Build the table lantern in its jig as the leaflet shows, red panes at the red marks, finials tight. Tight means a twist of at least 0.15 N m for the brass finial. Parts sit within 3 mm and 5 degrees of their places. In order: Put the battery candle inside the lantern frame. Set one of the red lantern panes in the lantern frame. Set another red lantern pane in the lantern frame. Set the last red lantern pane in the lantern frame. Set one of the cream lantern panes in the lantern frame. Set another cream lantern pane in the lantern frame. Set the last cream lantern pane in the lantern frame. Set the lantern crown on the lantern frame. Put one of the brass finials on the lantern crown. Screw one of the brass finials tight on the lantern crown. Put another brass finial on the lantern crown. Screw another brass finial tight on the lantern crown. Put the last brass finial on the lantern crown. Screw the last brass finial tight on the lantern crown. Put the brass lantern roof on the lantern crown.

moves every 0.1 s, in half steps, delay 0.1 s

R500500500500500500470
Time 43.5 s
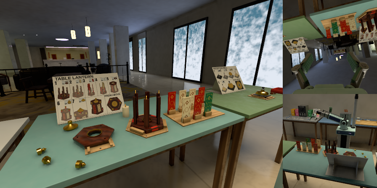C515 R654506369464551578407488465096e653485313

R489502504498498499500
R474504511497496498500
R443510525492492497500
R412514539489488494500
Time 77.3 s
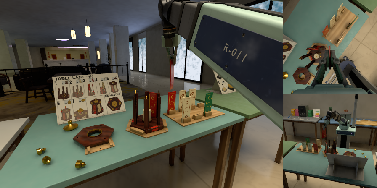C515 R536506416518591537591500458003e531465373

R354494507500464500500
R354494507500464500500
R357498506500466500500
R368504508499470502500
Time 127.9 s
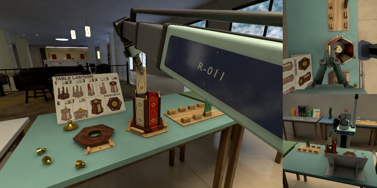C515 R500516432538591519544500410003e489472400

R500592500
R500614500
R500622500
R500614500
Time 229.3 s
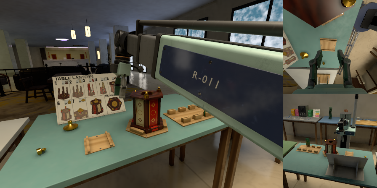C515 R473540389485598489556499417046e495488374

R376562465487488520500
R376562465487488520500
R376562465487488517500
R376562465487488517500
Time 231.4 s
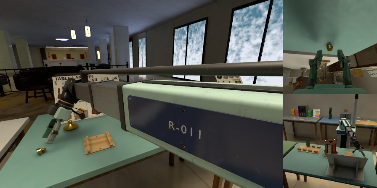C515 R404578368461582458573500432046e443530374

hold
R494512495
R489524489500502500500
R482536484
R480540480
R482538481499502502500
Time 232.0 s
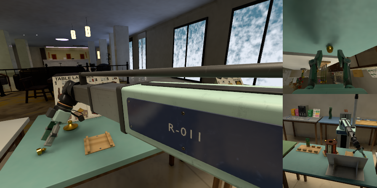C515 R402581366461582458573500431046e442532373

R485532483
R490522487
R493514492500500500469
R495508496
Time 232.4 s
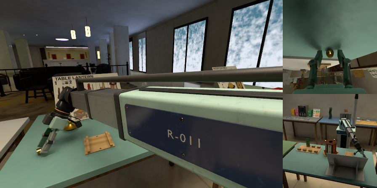C515 R400587364460581458572500431046e440537370

hold
hold
hold
hold
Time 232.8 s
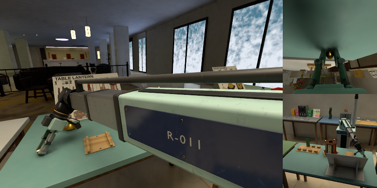C515 R399588363460582458572500431024e440538370

hold
R502484501
R508468503504498498500
R531448519512494491500
R556440535521488483500
R575438550527484475500
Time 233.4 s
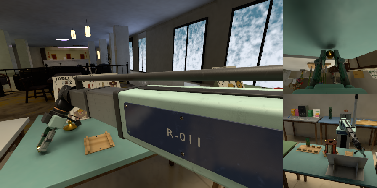C515 R400583364462583460573500432024e440534370

R585440557532482472500
R589442558535480471500
R591444559536480472500
R591442559536480472500
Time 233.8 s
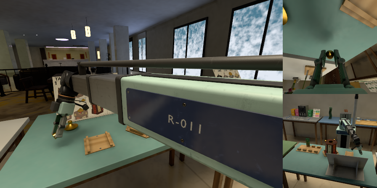C515 R413574372478593471579500439024e444520371

R591444559538480474500
R591444559539480475500
R591444559538480476500
R589444561540480478500
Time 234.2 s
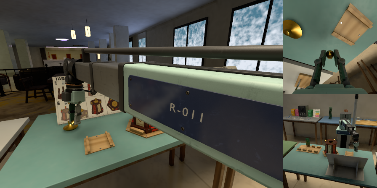C515 R426565381492599487585500447024e449509370

R589442561541480479500
R589442561541480479500
R589442561542480482500
R591444562542480482500
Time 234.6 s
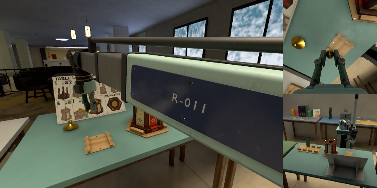C515 R443555392505599512591500458024e457502367

R591446562543480483500
R589448561545480484500
R591450562544480486500
R591452562544480488500
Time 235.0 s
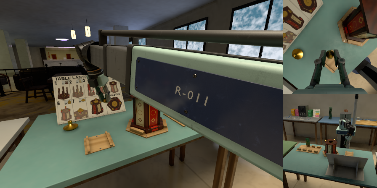C515 R458546402512592536595500469024e467497363

R593454563544480488500
R593458563546480490500
R593462563544480491500
R593468563543482493500
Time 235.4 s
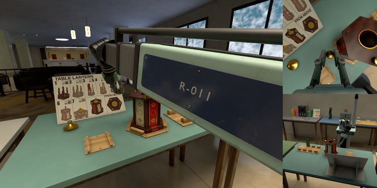C515 R473538413512580559598500480024e481497360

R588476560542482494500
R572492548536484495500
R553506536528488496500
R530518520
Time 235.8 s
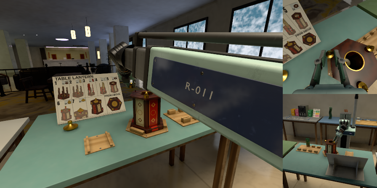C515 R487534423508564577600500490024e496502358

R514522511
R505518504
hold
hold
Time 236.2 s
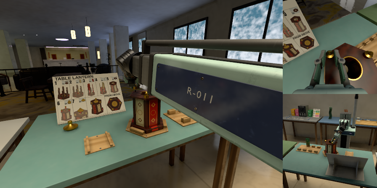C515 R491537425506558581600500493024e500507358

hold
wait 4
R498504499
R498508499
R498510499
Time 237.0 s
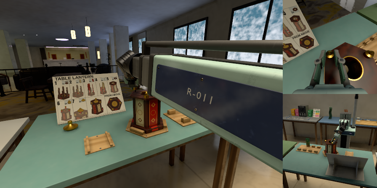C515 R491538425506558581600500493024e500507358

R500510500
R500510500
R500512500
R498512499
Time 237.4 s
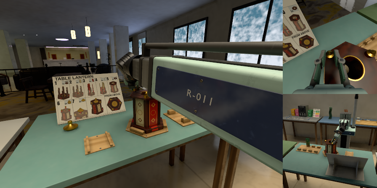C515 R491539425506558581600500493024e500509357

R500508497
hold
R500500500
hold
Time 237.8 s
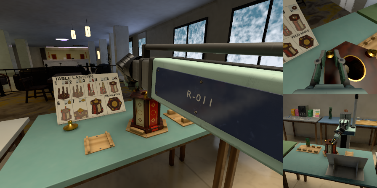C515 R491540425506557582600500493024e500510357

hold
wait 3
R498500499500500500512
hold
R500498497
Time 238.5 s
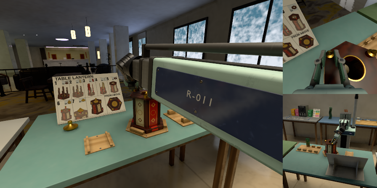C515 R491540425506558581600500493024e500509358

hold
R500498500497500500500
R499500502489500501500
R500502503478500503500
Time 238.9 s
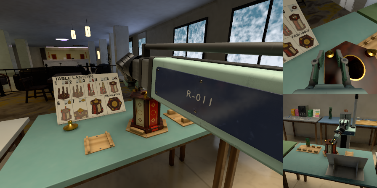C515 R491540425506558581600500493036e500509357

R500504503468500503500
R502502504459500504500
R499502504455500503500
R499502504452500504500
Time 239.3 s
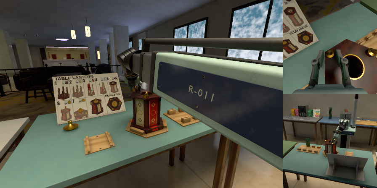C515 R491540425505570571600500493036e500504363

R498502503452498504500
R500502503453498502500
R500502503455500503500
R500504503455500503500
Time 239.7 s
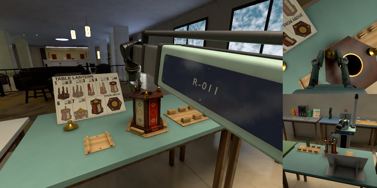C515 R491541426503587550600500493036e500496375

R499504504452500504500
R499504504452500504500
R499502504452500504500
R500502503455500503500
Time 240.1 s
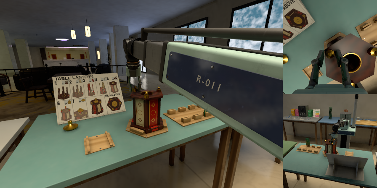C515 R491541427501597526600500493036e500491389

R500502503463500502500
R499502502472486501497
R500502500483446499500
R502500501491404498500
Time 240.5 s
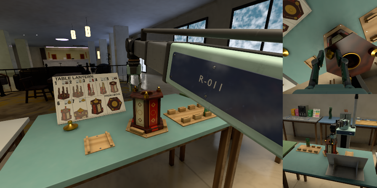C515 R491542427500600504600500495036e500490402

R500500500497374500500
R500500500500362500500
R500500500500356500500
R500500500500356500500
